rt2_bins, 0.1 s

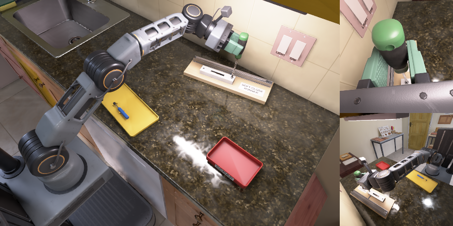R 713 -250 186, 28 -91 -32, -96 -29 -1, 30. Base. Camera 91 -520 686, 42 42 -80, 67 -74 -3

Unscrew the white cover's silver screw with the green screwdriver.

0 128 128 127 127 128 146 254 128 128 128
